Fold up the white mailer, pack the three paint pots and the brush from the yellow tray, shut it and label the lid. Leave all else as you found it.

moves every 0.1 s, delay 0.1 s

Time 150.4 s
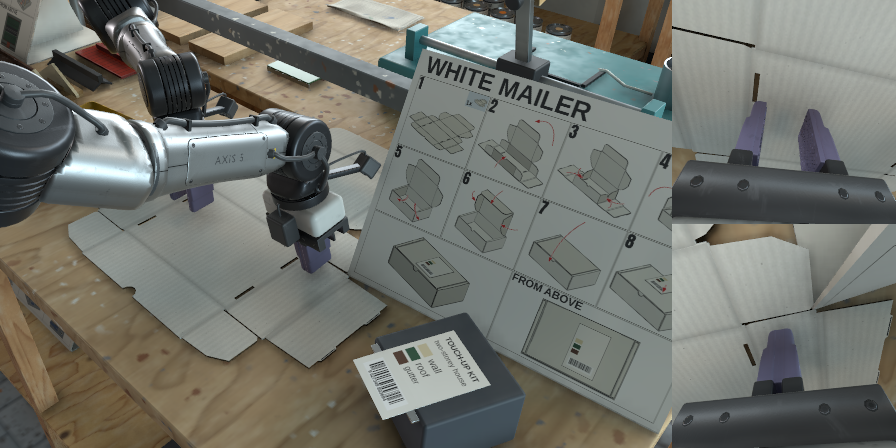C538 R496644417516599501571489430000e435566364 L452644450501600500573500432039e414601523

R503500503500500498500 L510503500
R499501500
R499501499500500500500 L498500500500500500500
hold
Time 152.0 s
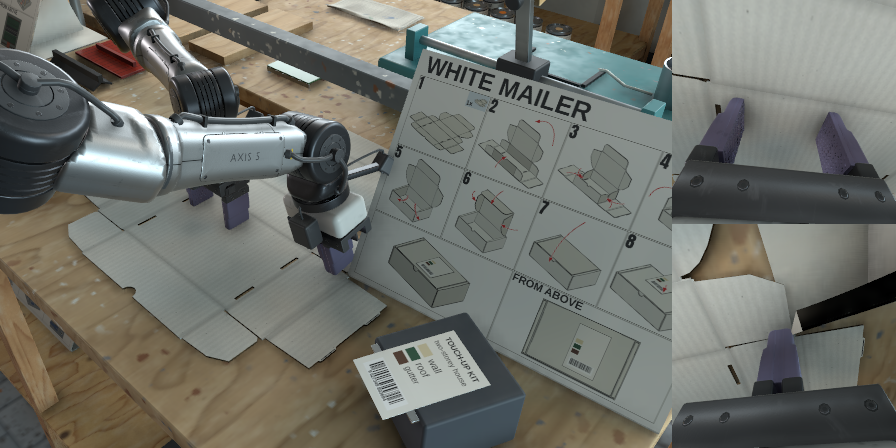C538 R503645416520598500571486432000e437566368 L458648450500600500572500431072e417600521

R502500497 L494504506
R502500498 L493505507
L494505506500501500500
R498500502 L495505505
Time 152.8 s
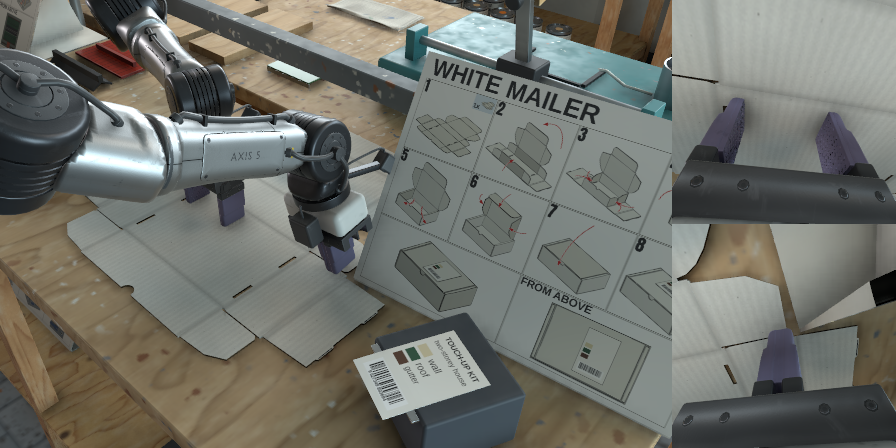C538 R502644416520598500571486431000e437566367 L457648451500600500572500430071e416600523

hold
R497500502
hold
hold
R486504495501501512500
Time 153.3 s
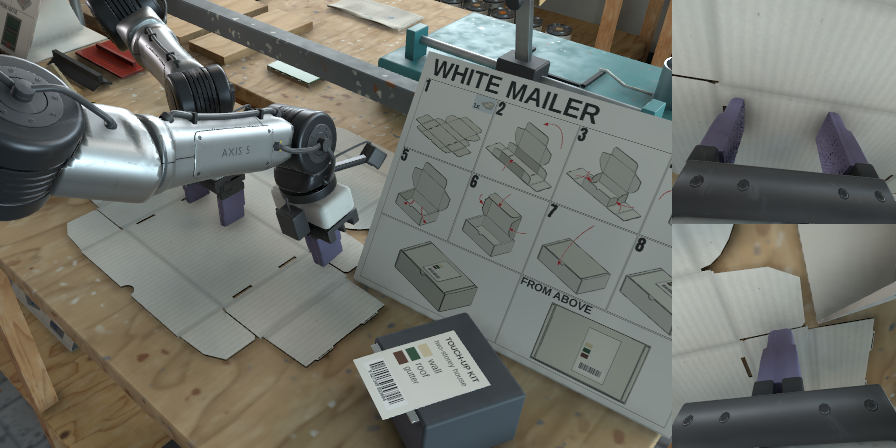C538 R499643419520598500571486431000e436566366 L457648451500600500572500430071e416600523

R475508490501502522500
R480510492501501517500
R492511498500500507500
R498509501e502501505
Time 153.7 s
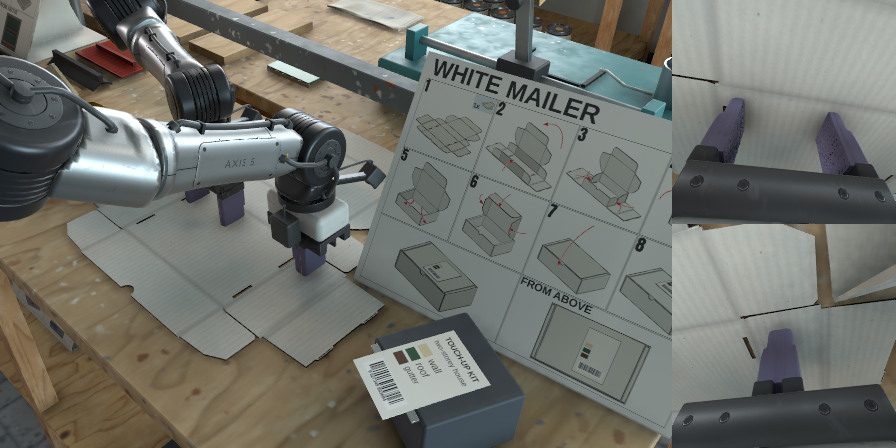C538 R493646416500600501572501430000e436567366 L457648452500600500572500430071e416600523

R499507501e502499503 L497504502
R497503498 L495504500
R494503494 L492504496500499500500
R489503489500499500500 L486504490
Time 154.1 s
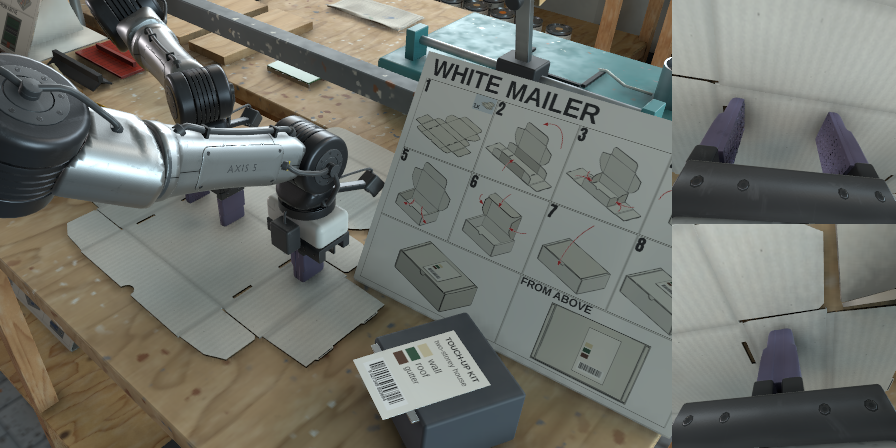C538 R492648416499600501572502430000e436567367 L456648452500600500572500430071e416600523

R485503484500498500500 L481505483500498500500
R482503481500498500500 L478504479500498500500
R483503480500498501500 L478504477500498500500
R483503479500498501500 L478504477500498500500
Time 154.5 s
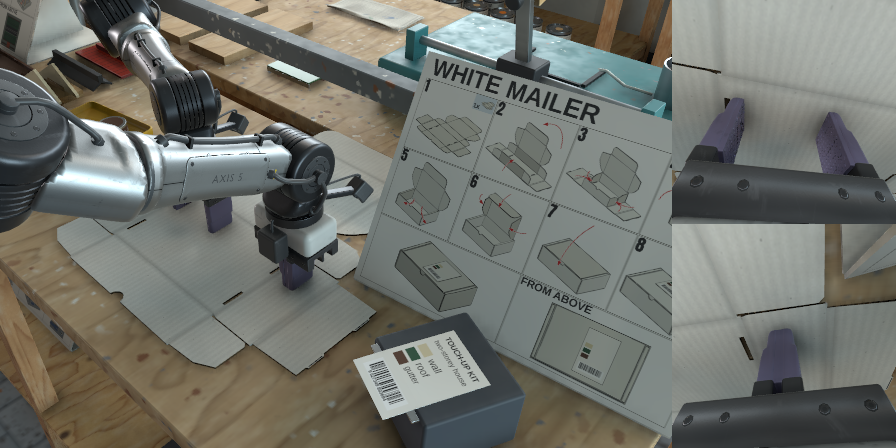C538 R488648411500600501573501432000e433567361 L452648446500600500573500432072e413602519

R485503479500497500500 L480505476500497500500e494502483
R489503480 L486505478
R493503482500498501500 L490505479500498500500
R496503484499498501500 L494505482500498500500
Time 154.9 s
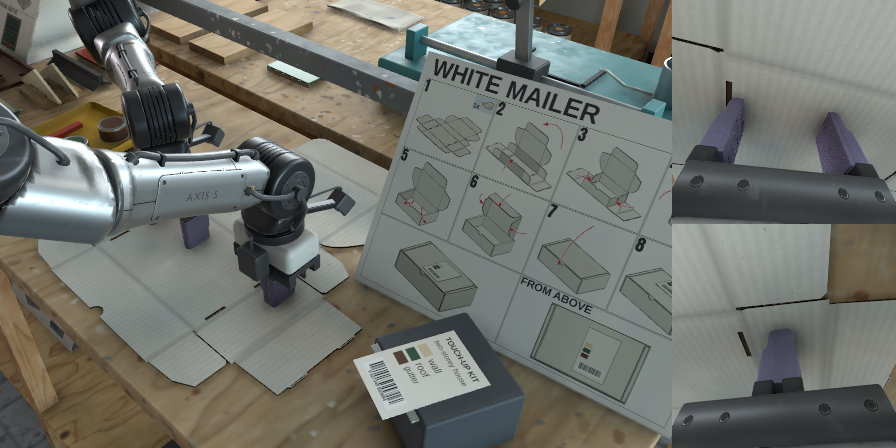C538 R483648404500600501575501434000e429566353 L445648438500600500575500434072e411602512

R498503485 L495505485500498500500
R500503489500499500500 L497505489
R500503492 L497505493
L498505496
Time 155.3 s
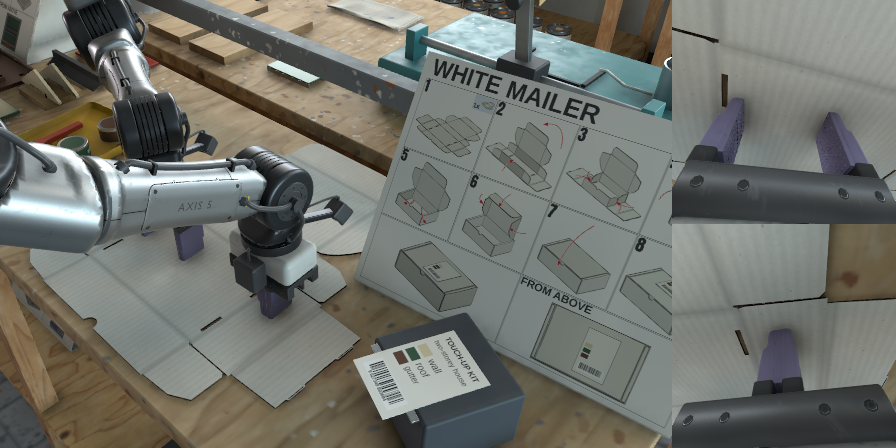C538 R483648400499600501577502436000e428565351 L444648432500600500577500436072e410602507

R499503496
hold
hold
R499503496499499500500 L497505496500498500500
R500503497499497500500 L496505494500497500500
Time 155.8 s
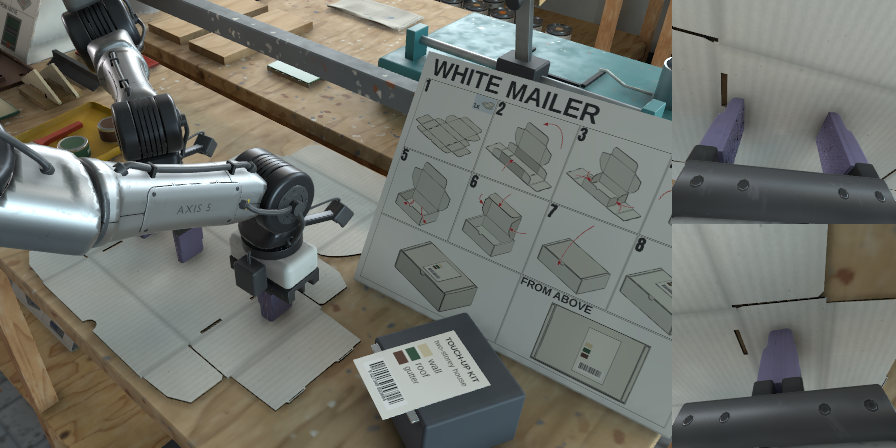C538 R483648399499600502577502436000e428565350 L444648432500600500577500436072e411602506

R500503497500496500500 L494505492500496500500
R500503497500496500500 L493505491500496500500
R499503498500496500500 L493505492500496500500
R499503498500497500500 L494505494500496500500
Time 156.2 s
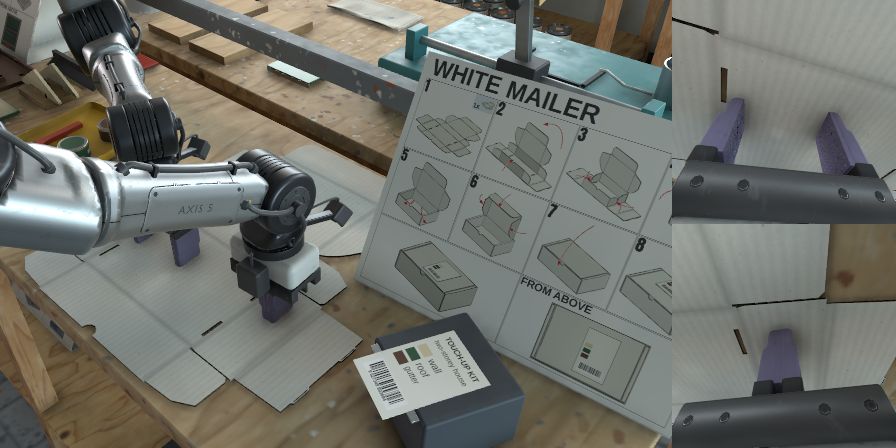C538 R483648398498600501580502440000e428565350 L443648429500600500580500440072e409603504

R499503499500498500500
R502501499
R515493503499501499500
R532485507499504499500
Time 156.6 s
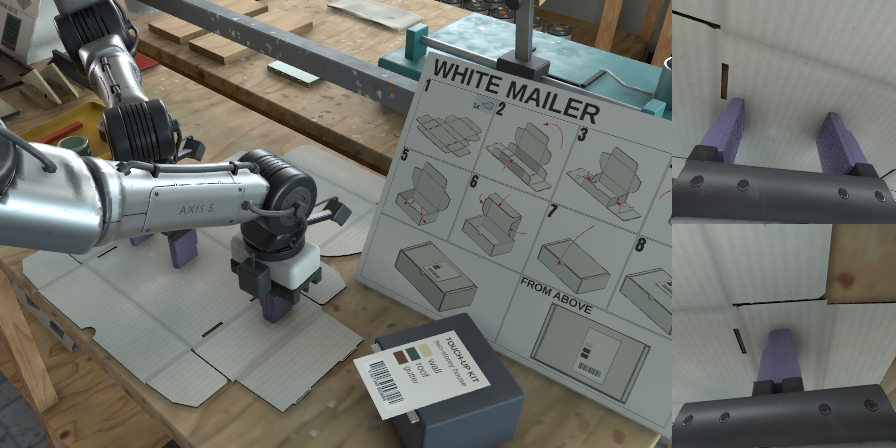C538 R484648398498600501581502442000e428565350 L442648428500600500582500443072e408603503

R548487513500506499500
R552497514500506499500
R534501510499504499500
R512501504
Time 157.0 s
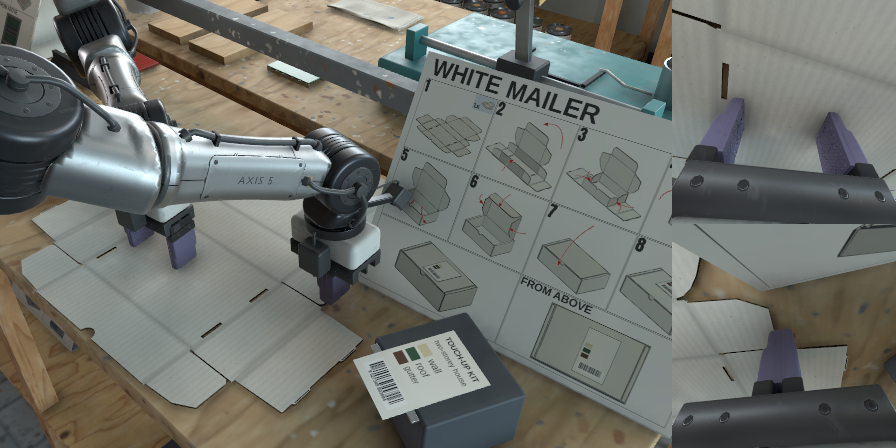C538 R503644403499600501577501436000e437563364 L442648428500600500582500443072e408603502

hold
hold
R498506499500501500500 L498507500
R497512498500502500500 L499510500
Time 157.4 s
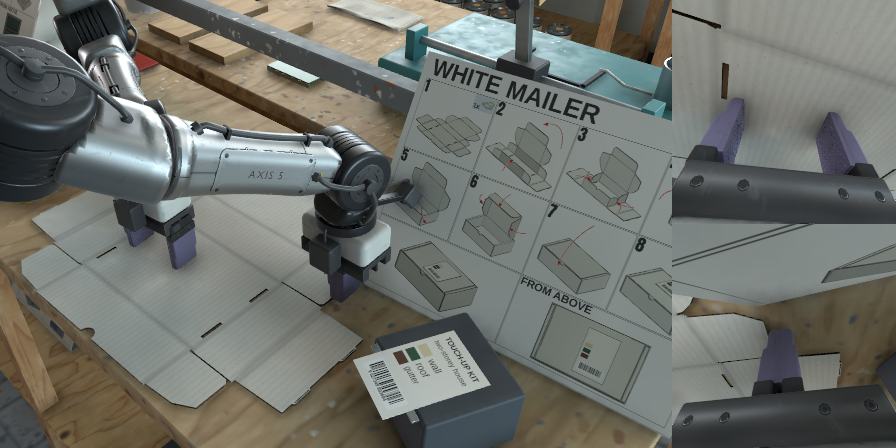C538 R504645403500600500576500435000e439563368 L442648428500600500582500443072e408603502

R496512499
R497507500
R496502501e501499498
R495500503
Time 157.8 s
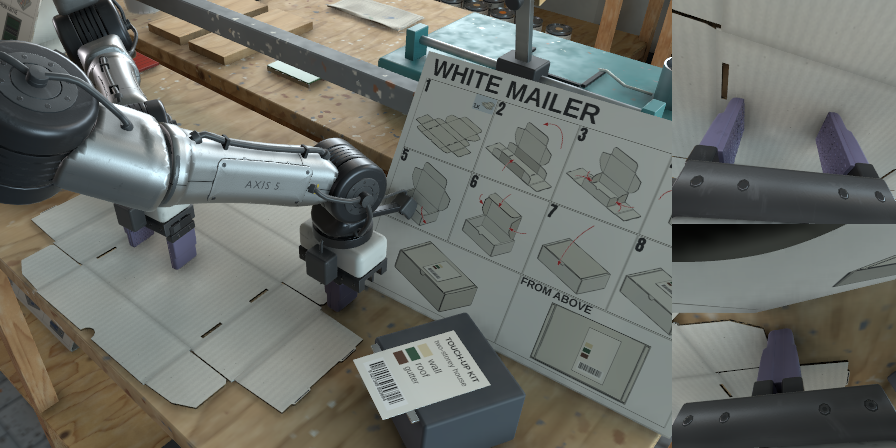C538 R503649403500600500575500434000e438565370 L442648428500600500582500443072e408603502

R496497501503500503500
R497495500506500506500
R497493501509500510500
R496491501511500513500
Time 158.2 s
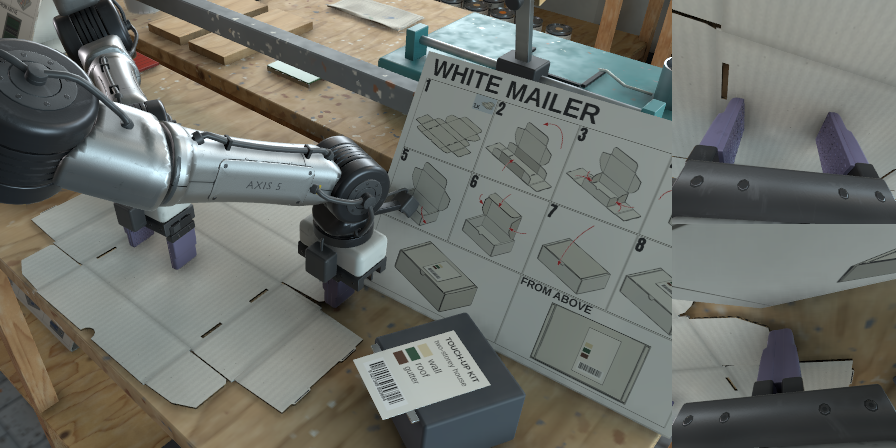C538 R502647404495600505575508434000e439564369 L442648428500600500582500443072e408603502

R495488503512500515500
R493486504512500514500
R490485507509500510500
R487485509505500506500
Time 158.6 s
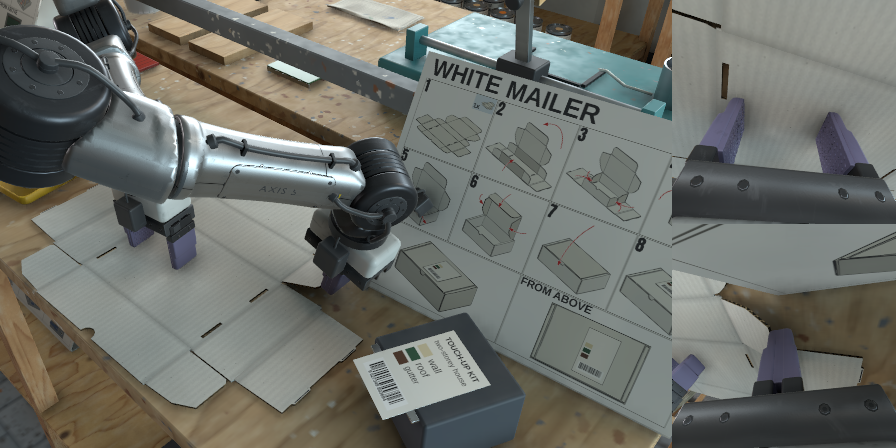C538 R501641405476594522571533438000e441564373 L442648428500600500582500443072e408603502

R483487513
R479492517
R474499520499499500500
R472507523498499498500e491505488
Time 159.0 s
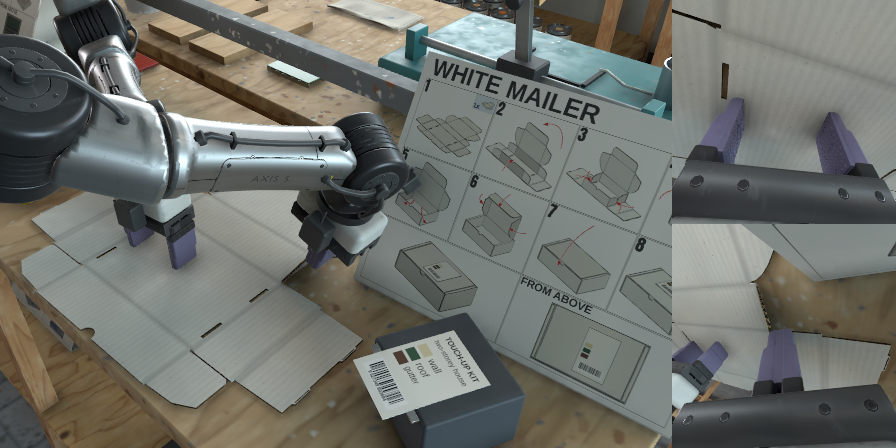C538 R495634411473593524570536438000e438563365 L442648428500600500582500443072e408603503

R471516523497500496500
R471525524496500495500
R476525520495499493500 L498511500
R487515510493500491500
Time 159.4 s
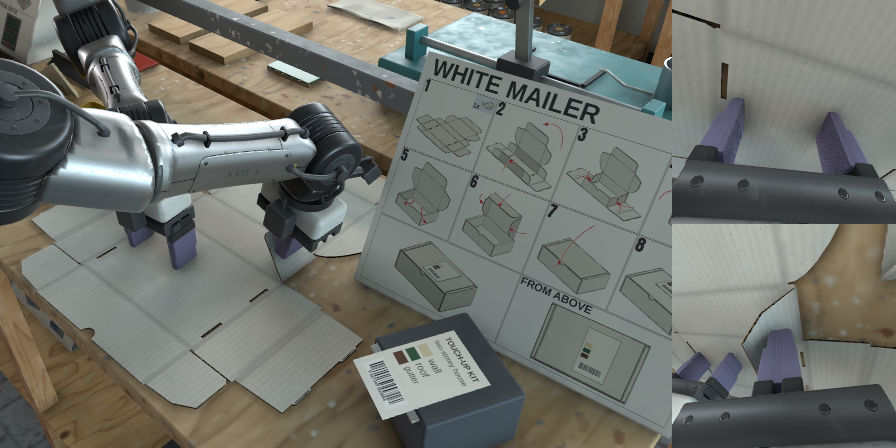C538 R485640419478596519572529437000e435565363 L442648428500600500582500443071e408603502

R490516506492500490500
R492516505491500490500
R496513502492500492500
R498508500495500494500
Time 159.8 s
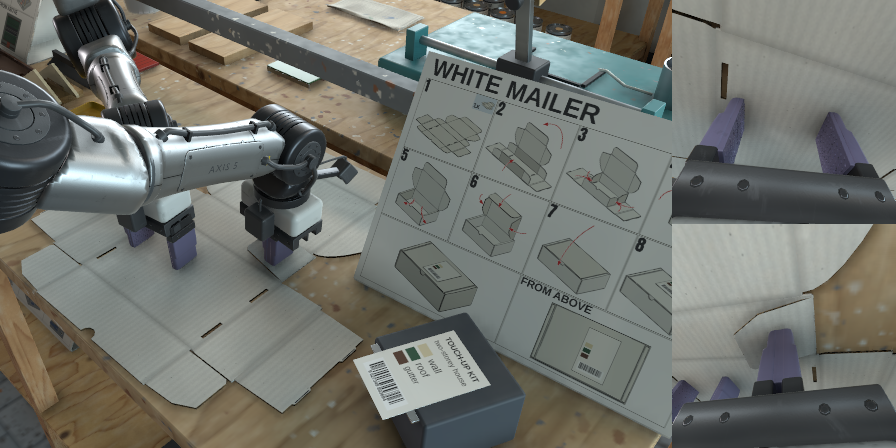C538 R482647422493600506575509434000e434568364 L442648428500600500582500443072e408603502

R501495497499500499500
R504482494503500504500
R513475487509500511500
R520477477513500515500
